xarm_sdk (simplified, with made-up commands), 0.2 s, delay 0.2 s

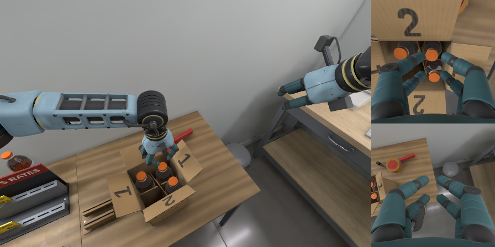R 460 -266 479, 55 15 -82, 26 -97 0, 12, tips 19 -14 131, 19 14 131, -19 14 131, -19 -14 131. L 417 81 274, 7 3 -100, 51 -86 1, 25, tips 18 21 131, 19 -21 131, -19 -21 131, -19 21 131. Base. Head 0 48. Camera 133 -1 749, 67 0 -74, 0 -100 0
right.set_servo_cartesian([460.1, -266.4, 478.5, -179.9, -35.0, 14.8])
right.set_gripper_position(90)
right.move_thumb(18.9, -14.3, 131.3)
right.move_index(18.6, 13.7, 131.0)
right.move_middle(-18.6, 13.9, 131.0)
right.move_ring(-18.6, -13.9, 131.0)
left.set_servo_cartesian([417.4, 80.5, 273.6, 179.5, -4.5, 30.4])
left.set_gripper_position(192)
left.move_thumb(18.5, 20.7, 131.0)
left.move_index(18.6, -20.8, 131.1)
left.move_middle(-18.6, -20.7, 131.1)
left.move_ring(-18.6, 21.0, 130.8)
base.move(0.0, 0.0, 0.0)
head.move(0.0, 48.0)

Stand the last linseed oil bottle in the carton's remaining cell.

right.set_servo_cartesian([460.1, -266.9, 478.5, -179.8, -35.0, 14.8])
right.move_thumb(18.9, -14.5, 131.4)
right.move_index(18.6, 14.3, 131.8)
right.move_middle(-18.6, 14.5, 131.6)
right.move_ring(-18.6, -14.5, 131.6)
left.set_servo_cartesian([422.4, 142.5, 289.0, 179.3, -4.3, 24.3])
left.move_thumb(18.2, 20.5, 131.1)
left.move_index(18.6, -21.0, 131.2)
left.move_middle(-18.6, -20.5, 131.2)
left.move_ring(-18.6, 21.1, 130.7)
